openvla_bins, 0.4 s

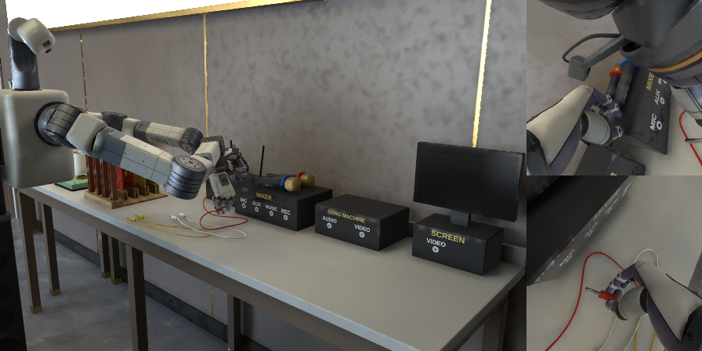R -153 114 1626, -33 79 52, 66 59 -46, 7, tips 14 36 124, 24 58 126, 6 58 125, -10 42 56, -22 42 51. L -84 5 1711, 42 83 36, -90 35 24, 12, tips 15 -33 125, 24 -60 126, 6 -60 125, -10 -40 66, -22 -39 60. Base. Camera 1326, 0 -97 -22

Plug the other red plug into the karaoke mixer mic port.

152 129 139 126 155 142 0 128 128 128 128 128 128 128 128 128 128 128 128 128 128 128 128 139 131 128 128 128 31 128 128 128 128 128 128 128 128 128 128 128 128 128 128 128 128 128 128
